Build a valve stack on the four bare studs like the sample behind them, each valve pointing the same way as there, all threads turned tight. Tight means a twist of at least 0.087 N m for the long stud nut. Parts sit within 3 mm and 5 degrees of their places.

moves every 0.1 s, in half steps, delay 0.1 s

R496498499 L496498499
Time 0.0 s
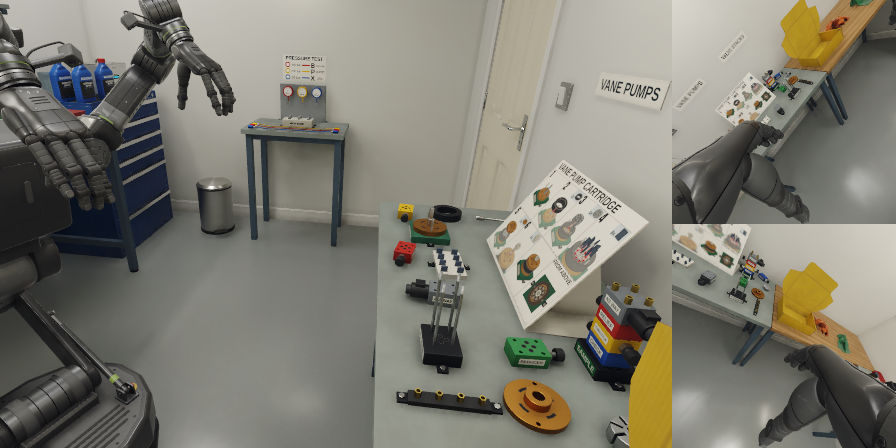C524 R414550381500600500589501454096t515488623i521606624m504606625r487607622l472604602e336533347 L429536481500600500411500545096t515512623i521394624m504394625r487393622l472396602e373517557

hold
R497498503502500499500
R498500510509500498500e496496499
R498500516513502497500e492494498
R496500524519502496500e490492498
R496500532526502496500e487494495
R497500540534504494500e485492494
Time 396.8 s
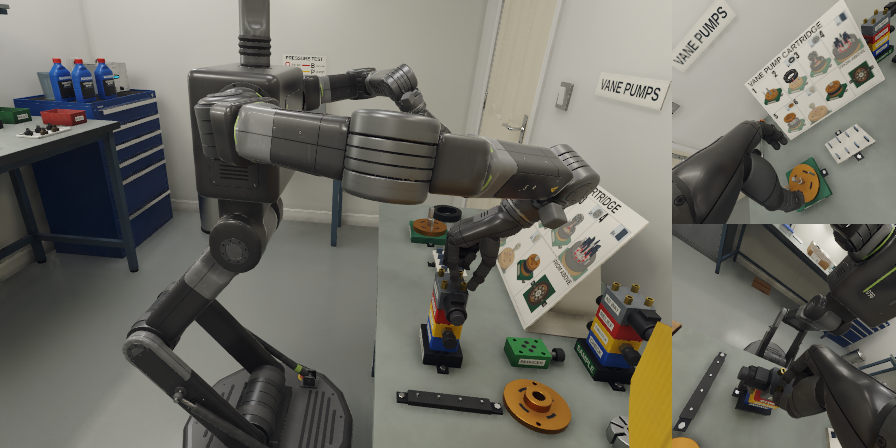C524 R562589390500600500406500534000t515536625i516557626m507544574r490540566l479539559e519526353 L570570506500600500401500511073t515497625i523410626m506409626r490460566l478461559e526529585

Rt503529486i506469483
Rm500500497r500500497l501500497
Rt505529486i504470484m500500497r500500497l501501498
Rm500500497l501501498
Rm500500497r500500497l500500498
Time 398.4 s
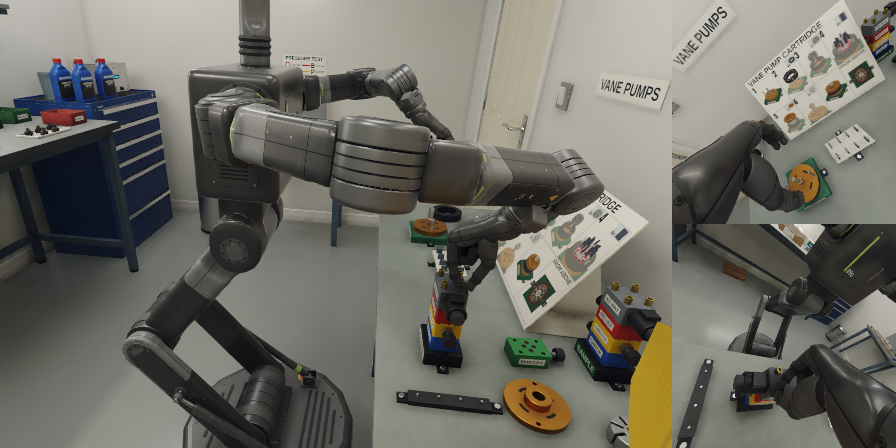C524 R562589390500600500419500559000t514537624i517555625m507545562r490542556l478542551e515528349 L570570505500600500401500511073t515497625i523410626m506409626r490460566l478461559e526529585

R498498500500524500500
R498498500500524500500
R498498500500524500500
R498498500500524498500
R498498500500524498500
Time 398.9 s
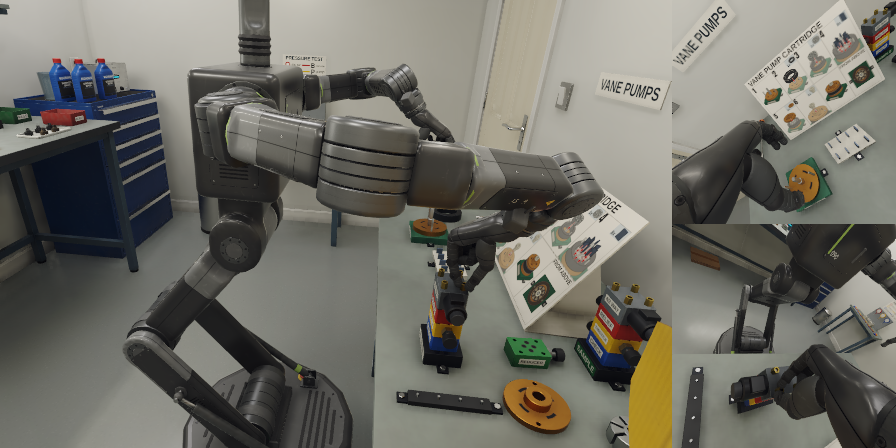C524 R561589390500600500433500574000t514537624i517556625m507545562r490542556l478542551e511528347 L570570506500600500401500511073t515497625i523410626m506409626r490460566l478461559e526529585

R498498500500524500500
R498498500500524500500
R500498500500522500500t508529486r500501500
R500498500500524498500e480496487
R498498500500524500500
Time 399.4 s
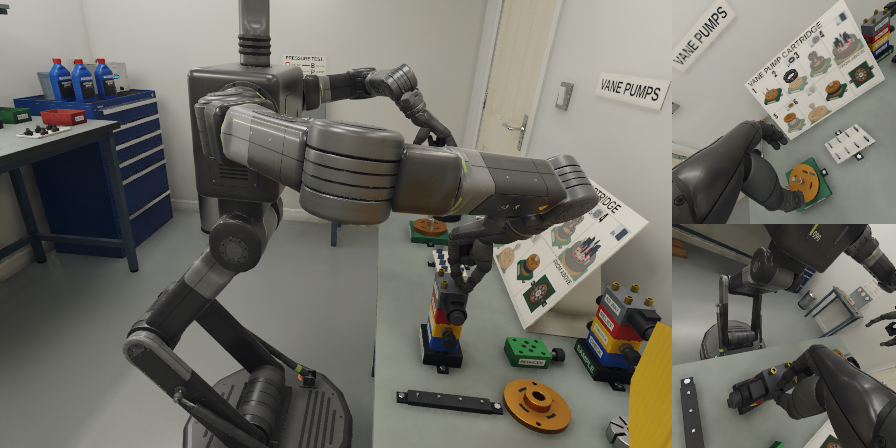C524 R562589390500600500448500586000t515537624i516556626m507545562r490543556l478542551e507528344 L570570505500600500401500511073t515497625i523410626m506409626r490460566l478461559e526529585

R498498500500524500500
R498498500500524500500
R498498500500524498500
R496498499500524500500
R496498499500522500500t503529486
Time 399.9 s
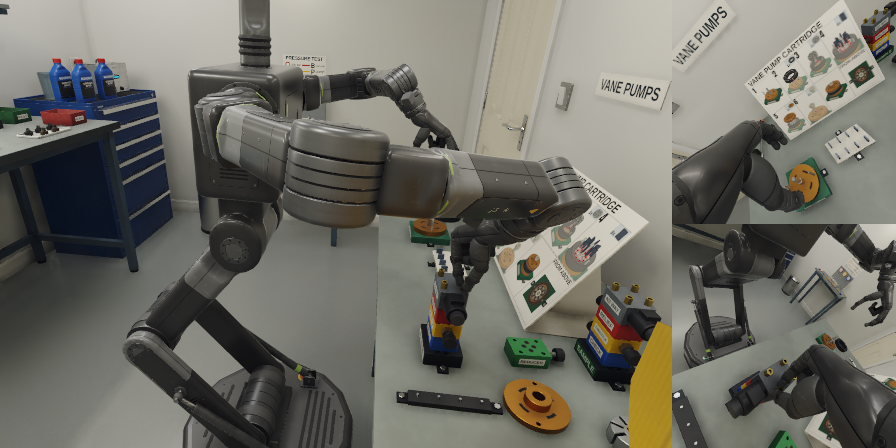C524 R562589391500600500467500594000t518537624i516556626m507545562r490543556l478542551e503528341 L570570506500600500401500511073t515497625i523410626m506409626r490460566l478461559e526529585

R496498499500524500500
R496498499500524500500
R496498499500524500500e478496489
R498498500500522500500
R498498500500524500500
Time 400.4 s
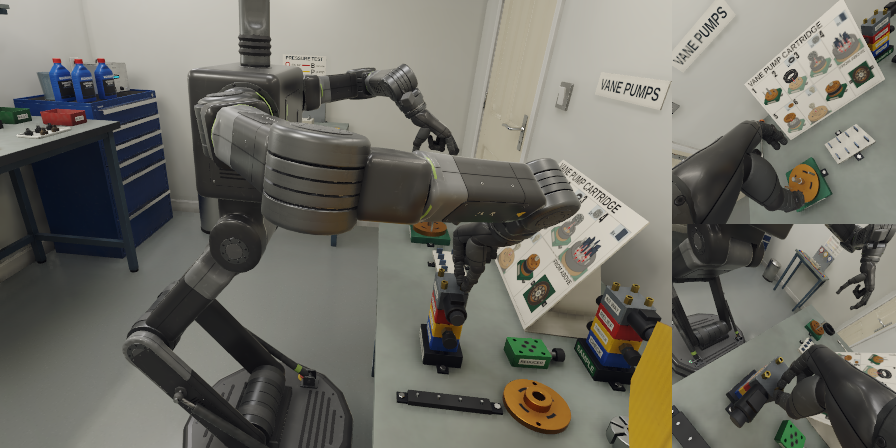C524 R562589390500600500486500599000t516538624i516556626m507545562r490543556l478542551e498528338 L570570505500600500401500511073t515497625i523410626m506409626r490460566l478461559e526529585

R498498500500524500500
R498498500500524498500
R498498500500524498500
R496498499500524500500
R498498500500524500500
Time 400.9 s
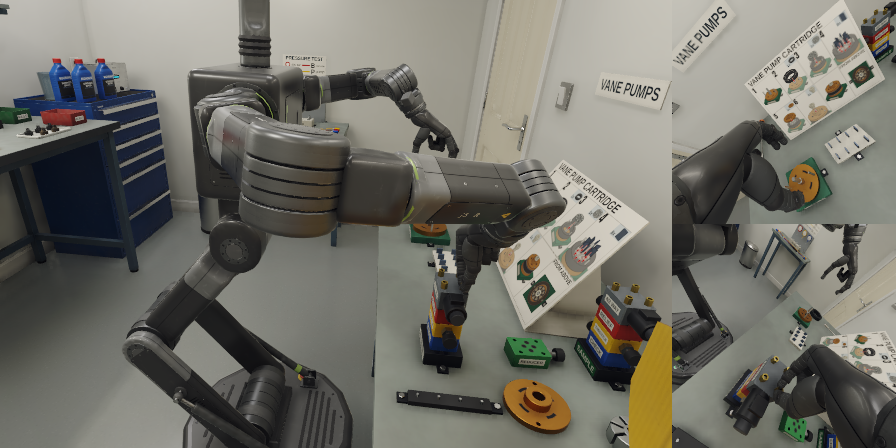C524 R562589390501600501506499600000t516538624i516556626m507545562r490543556l478542551e493528336 L570570505500600500401500511073t515497625i523410626m506409626r490460566l478461559e526529585

R498498500500524500500e483490492
R498498500500524500500
R498498500498522500500
R498498500500522500500
R498498500500524500500
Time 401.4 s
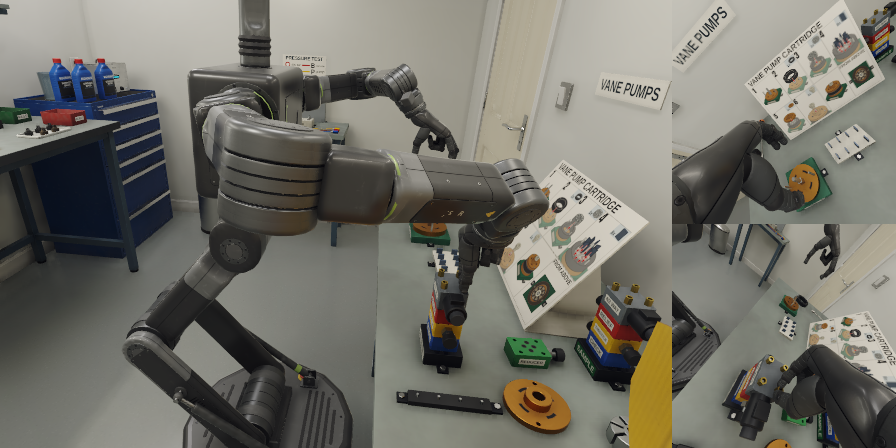C524 R562589390500600500525500597000t516538624i516556626m507545562r490543556l478542551e489527335 L570570505500600500401500511073t515497625i523410626m506409626r490460566l478461559e526529585

R498498500500524500500
R498498500500524500500
R498498500500524500500
R498498500500524500500
R498498500498524500500
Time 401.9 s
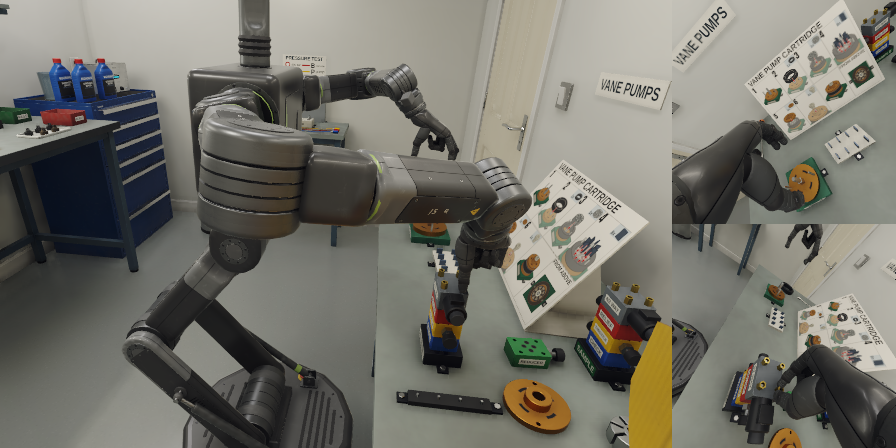C524 R562589390500600501544499590000t515538624i516556626m507545562r490543556l478542551e485527333 L570570505500600500401500511073t515497625i523410626m506409626r490460566l478461559e526529585

R499498498498524500500
R499498498500524500500
R499498498500524500500
R499498498500524500500
R499498498500524500500
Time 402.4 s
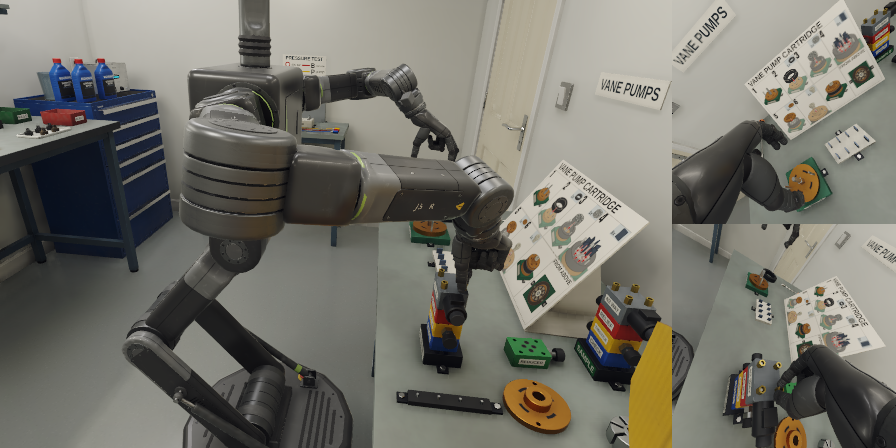C524 R562589390500600501561499580000t515538624i516556626m507545562r490543556l478542551e482527333 L570570506500600500401500511073t515497625i523410626m506409626r490460566l478461559e526529585

R499498498500520500500
hold
Rt506528487
hold
hold
hold
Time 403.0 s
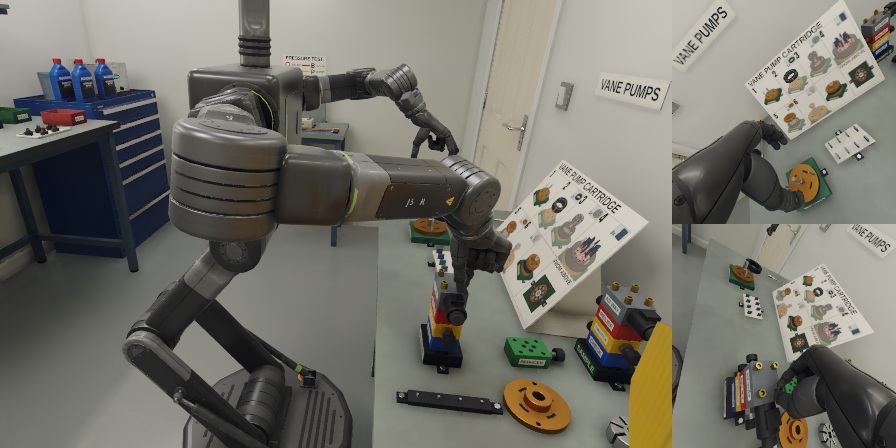C524 R562589390500600501569499573000t515538624i516556626m507545562r490543556l478542551e481527332 L570570506500600500401500511073t515497625i523410626m506409626r490460566l478461559e526529585

R498498500498506500500
R498498500498512500500
R499498498500516500500
R499498498500516500500
hold
hold
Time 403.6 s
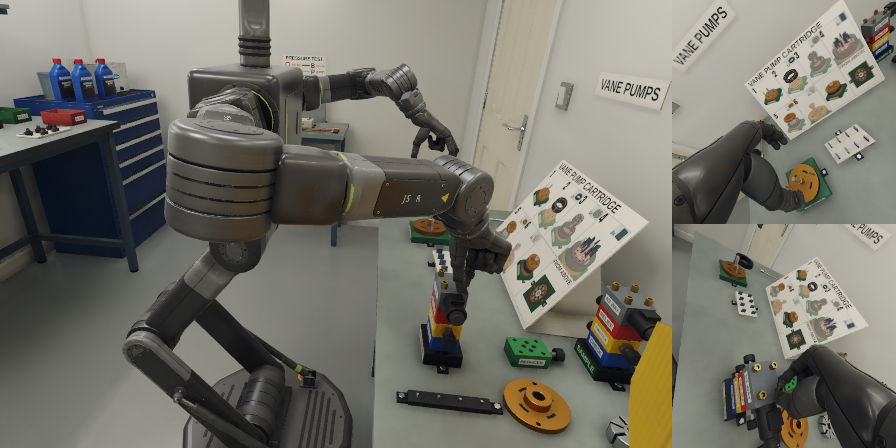C524 R562589390500600501575499566000t515538624i517556626m507545562r490543556l478542551e480527332 L570570506500600500401500511073t515497625i523410626m506409626r490460566l478461559e526529585

hold
hold
Rt508528487
hold
hold
R499498498500508500500
